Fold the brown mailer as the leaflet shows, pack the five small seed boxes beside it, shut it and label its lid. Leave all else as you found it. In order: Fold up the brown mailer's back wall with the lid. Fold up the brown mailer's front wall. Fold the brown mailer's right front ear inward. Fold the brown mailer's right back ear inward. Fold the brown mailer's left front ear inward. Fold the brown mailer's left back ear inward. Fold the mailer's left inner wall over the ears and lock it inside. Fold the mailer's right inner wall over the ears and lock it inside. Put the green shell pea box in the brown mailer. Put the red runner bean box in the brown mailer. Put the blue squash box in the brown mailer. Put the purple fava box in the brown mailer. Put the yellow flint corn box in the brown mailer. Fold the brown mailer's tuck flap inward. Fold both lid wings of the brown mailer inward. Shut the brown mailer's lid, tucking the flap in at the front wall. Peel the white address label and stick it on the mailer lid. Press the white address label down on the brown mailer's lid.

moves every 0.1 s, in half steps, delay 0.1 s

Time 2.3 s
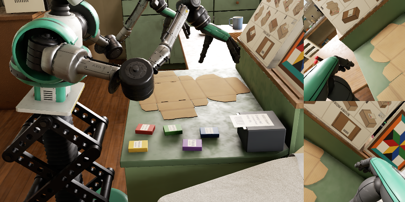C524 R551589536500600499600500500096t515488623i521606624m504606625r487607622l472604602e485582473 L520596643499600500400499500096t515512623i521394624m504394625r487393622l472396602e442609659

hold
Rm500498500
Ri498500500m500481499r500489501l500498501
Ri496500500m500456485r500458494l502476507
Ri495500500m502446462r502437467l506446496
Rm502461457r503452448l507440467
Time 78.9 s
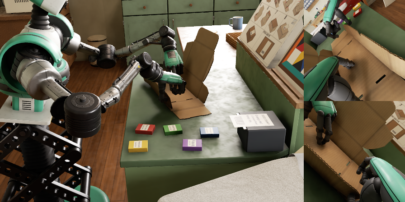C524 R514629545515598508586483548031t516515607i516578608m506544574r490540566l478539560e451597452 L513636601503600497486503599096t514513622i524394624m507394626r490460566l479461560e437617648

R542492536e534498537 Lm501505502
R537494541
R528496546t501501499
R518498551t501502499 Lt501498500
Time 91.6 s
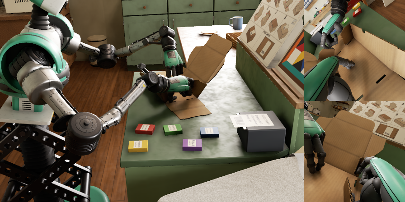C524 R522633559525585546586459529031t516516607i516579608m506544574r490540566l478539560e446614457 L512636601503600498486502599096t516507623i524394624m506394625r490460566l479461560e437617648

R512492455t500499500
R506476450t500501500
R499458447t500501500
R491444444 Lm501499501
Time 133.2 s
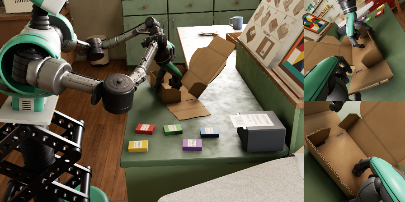C524 R506632569476596486581528551064t515504624i523583624m506582624r490540565l479540558e470597485 L507625624509598482457520588030t516485607i516422607m506457575r490460566l479461560e420613668

L515470466494500497500
L515474464494500497500
L515478462494500497500t501500500
L518482458494500499500
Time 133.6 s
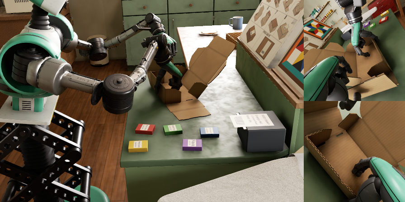C524 R506632569476596486581528551063t515505624i523583624m506582624r490540565l479540558e470597485 L509618617511597478457525587030t515485607i516422607m506457575r490460566l479461560e423613665

L518484458494500499500
L515490466494500499500t501498499
L511500477
L510506485
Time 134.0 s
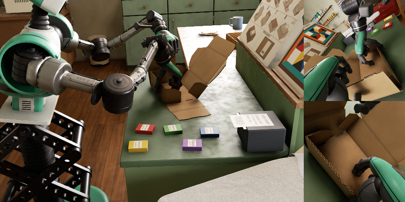C524 R506632569476596486581528551063t515505624i523583624m506582624r490540565l479540558e470597485 L511613609512596475458528586031t515486607i516422607m506457575r490459567l479461560e428612662

L509508489498498500500t502497499
L509510489496498499500r500501499
L507510491
L503516504
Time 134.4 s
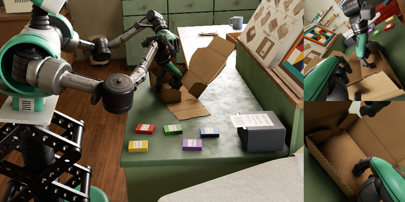C524 R506632569476596486581528551063t515505624i523583624m506582624r490540565l479540558e470597485 L512612607513596474458529586030t516485607i516422607m506457575r490459566l479461560e429612661

L499522524502498502500
L495526538503498504500r500502500
L495526542503500504500
L495528542503500504500
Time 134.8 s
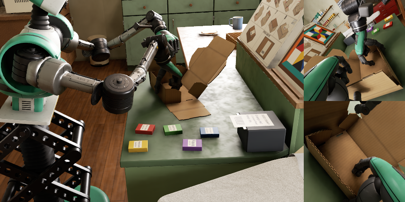C524 R506632569476596486581528551063t515505624i523583624m506582624r490540565l479540558e470598485 L511613610512596475458528586029t516483607i516422607m506457575r490460565l479461560e427613663

L495530538503500504500
L493522541504500502500t500501500r500499500
L492510547504500502500
L489496557502498502500t499501500
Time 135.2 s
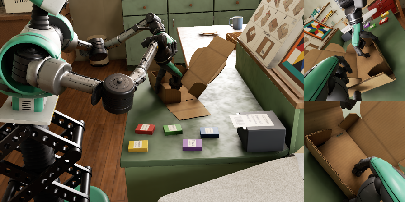C524 R506632569476596486581528551063t515505624i523583624m506582624r490540565l479540558e470597485 L508618619510597478458524587028t517483606i516422607m506457575r490461566l479461560e423613666

L486482563498496500500t499501500r500500501
L481480566494488497500
L475482565489476495500
L482490548490478497500
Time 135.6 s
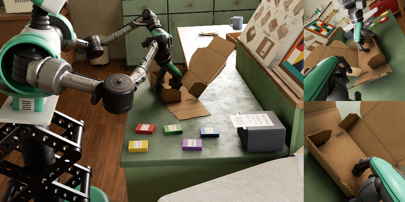C524 R506632569475596486581528551063t515505624i523583624m506582624r490540565l479540558e470597485 L504615631513597477454526585029t516484607i516422607m506457575r490460566l479461560e416611671

L493498521e470492514
hold
L506504499500500500500
L506504501
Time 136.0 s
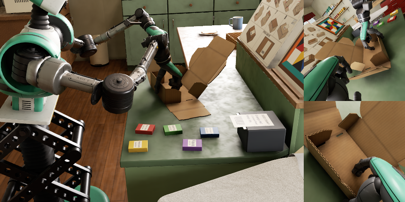C524 R506632569475596486581528551063t515505624i523583624m506582624r490540565l479540558e470597485 L501613638517595474447531579029t516484607i516422607m506457575r490460566l479461560e408610674

Rm500506501
Lt500501502i500498503m500500501
Lt502506510i501491512m499497515
Lt501515516i502481517m498484536
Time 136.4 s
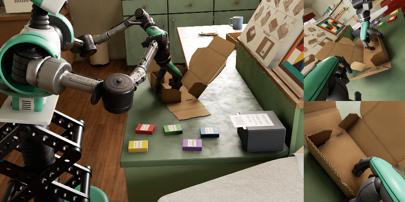C524 R506632569476596486581528551063t515505624i523583624m506582624r490540565l479540558e470597485 L501613638517595474447531579030t516484607i516421608m506457575r490460566l479461560e408610674

Lt499523513i504481512m499453545
Lt498520505i506488504m501442531
Lt500511500i506496501
Lt499505499i504495499m502479500
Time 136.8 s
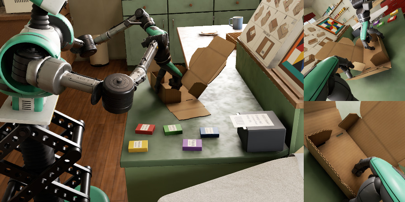C524 R506632569476596486581528551063t515505624i523583624m506582624r490540565l479540558e470597485 L501613638517595474447531579086t516507624i520399625m505414625r490460566l479461560e408610674

Lm501493500
hold
hold
Li500497499
hold
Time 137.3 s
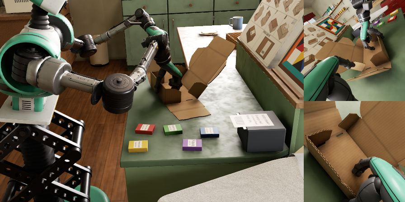C524 R506632569476596486581528551063t515505624i523583624m506582624r490540565l479540558e470597485 L501613638517595474447531579096t515512623i524397625m507393626r490460566l479461560e408610674

hold
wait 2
L499504506500500500500t500498501i500502501m500503500
L494508511500500498500t500495502i500503501
L492510513501498496500i500504501m500505500
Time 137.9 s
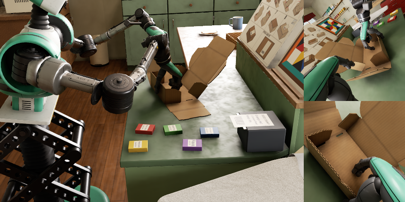C524 R506632569475596486581528551063t515505624i523582624m506582624r490540565l479540558e470597485 L501613638517595474447531579096t515512623i524395625m507394626r490460566l479461560e408610675

L492510513501498496500t500496501i500505501m500504500
L492508513501500496500t500496500i500504500m500504500
L492510513501500496500t500496501i500501500m500501500
L494510513499498496500t500483502i500507501m500508500r500499498l500500498
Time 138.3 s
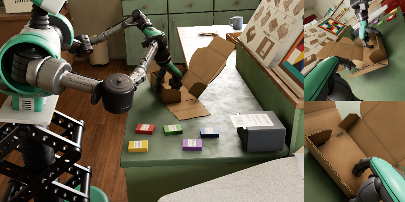C524 R506632569476596486581528551063t515505624i523583624m506582624r490540565l479540558e470597485 L498614641521595475447532579090t515506625i524401626m507399625r490460566l479461560e403610676

L492510513499498496500t500497500i500503500m500504500r500499500l501500500
L492508513501500496500m500504500
L492508513501500496500t500505498i500500499m500505500r500500501l500500501
L494510513501500496500t500500499i500502499
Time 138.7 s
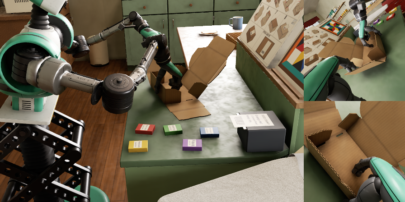C524 R506632569476596486581528551063t515505624i523583624m506582624r490540565l479540558e470597485 L496616644525594475448535578079t515499625i524405626m507405626r490459566l479461559e398611677

L494510513501498496500t500497500i500504500m500505500
L494510511501498496500t500496500i500505500m500504500
L495512509501500496500t500496500i500505500m500505500
L495512507t500496500i500504500m500505500
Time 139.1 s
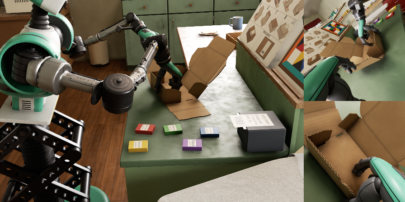C524 R506632569475596486581528551063t515505624i523583624m506582624r490540565l479540558e470597485 L494617646529593476448536578072t515498625i524409626m506411626r490460566l478461560e394612677

L497512508500500498500t500496500i500505500m500505500
L497514506500498498500t500496500i500505500m500504500
L499516504500498498500t500494500i500505500m500505500
L502516500500500498500t500496500i500505500
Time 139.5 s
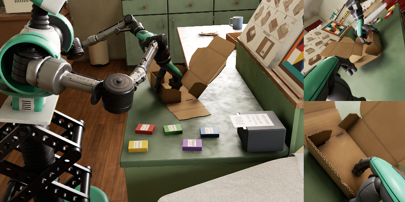C524 R506632569475596486581528551063t515505624i523583624m506582624r490540565l479540558e470597485 L492619648531592476449537577061t515493625i523416625m506417626r490460566l478461560e391613676

L504518497t500496500i500505500m500505500
L507520491t500496500i500505500m500504500
L510522487t500494500i500505500m500506500
L512522481t500496500i500505500m500504500
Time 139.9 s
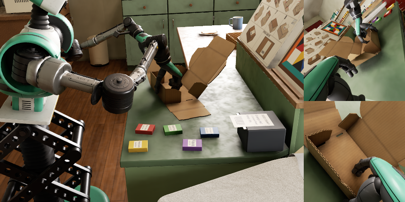C524 R506632569476596486581528551063t515505624i523583624m506582624r490540565l479540558e470597485 L492622647532592476450538578050t515487625i523422625m506423626r490460566l478461560e389615675

L515520478498500500500t500496500i500503500m500502500
L516516466496502498500m500502500
L518510454493506495500i500499500m500498500
L521502448489510493500m500498500
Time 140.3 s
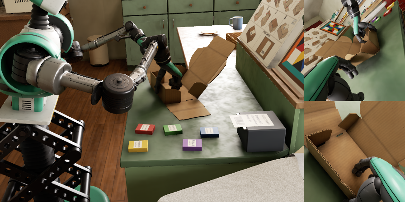C524 R506632569476596486581528551063t515505624i523583624m506582624r490540565l479540558e470597485 L494626642533591475450539577040t515482625i523427625m506427626r490460566l478461560e390618674

L523498450485514490500t500501500i500498500m500496500
L524490455483518490500i500498500m500498500
L524486457481522490500t500502500i500498500m500497500
L524486457479524489500
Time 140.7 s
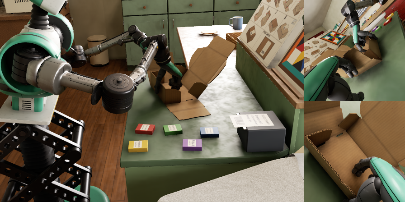C524 R506632569476596486581528551063t515505624i523583624m506582624r490540565l479540558e470597485 L497625631536586463461550577043t515482625i523424625m506424626r490460566l478461560e396623670

L524492455479524489500i500498500
L524496451481520491500i500499500m500498500
L524498451485518494500
L524500451488516496500e537508477
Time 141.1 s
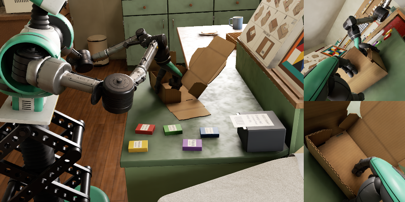C524 R506632569476596486581528551063t515505624i523582624m506582624r490540565l479540558e470597485 L502622621534576445478563574046t515484625i523423625m506422625r490460566l478461560e405627663

L525500449490512497500m500501500e535506478
L523498448494508497500i501498500m500501500
L521500446i501492501
L517504462i501491502
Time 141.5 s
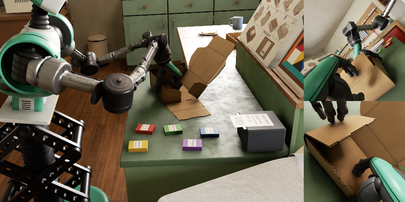C524 R506632569476596485581528551063t515505624i523582624m506582624r490540565l479540558e470597485 L505620611531571437487569571043t515484625i523429624m506422626r490460566l478461560e413629658

L510506483i500495501
hold
hold
R493534489
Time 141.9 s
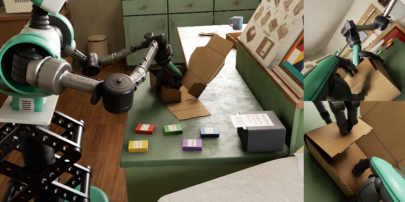C524 R506632569476596486581528551063t515505624i523582624m506582624r490540565l479540558e470597485 L507620606531571437488569571048t515484625i524419626m506422625r490460566l478461560e414629657

R491530489l500499501 Li500501500
R489524489t500497500i500508501m500508501r500500501 Li500502500
R489520489t500501500i500504501m500504501l500500501
R489516489t500495500i500508501m500508501r500500501 Li500503500
